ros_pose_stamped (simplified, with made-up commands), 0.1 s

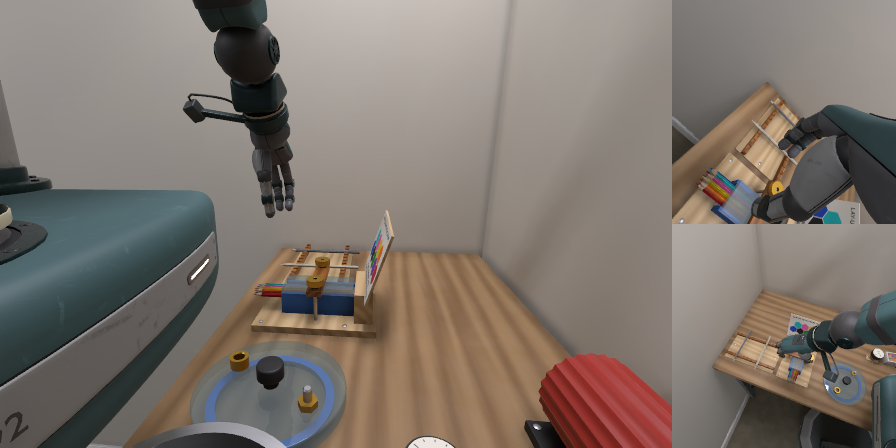R 131 450 1071, 8 -9 -99, 6 99 -9, 62, tips 15 8 124, 21 85 125, 4 85 125. Base. Camera 256 -100 1184, -4 97 -25, 100 5 0
pose: {position: {x: 0.1310, y: 0.4501, z: 1.0710}, orientation: {x: 0.027, y: 0.998, z: -0.044, w: 0.039}}
gripper: {position: 0.0621}
thumb: {thumb_x: 0.0154, thumb_y: 0.0083, thumb_z: 0.1245}
index: {index_x: 0.0212, index_y: 0.0855, index_z: 0.1254}
middle: {middle_x: 0.0043, middle_y: 0.0853, middle_z: 0.1250}
base: {forward: 0.0000, left: 0.0000, turn_left: 0.000}

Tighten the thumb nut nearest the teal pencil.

finished: true
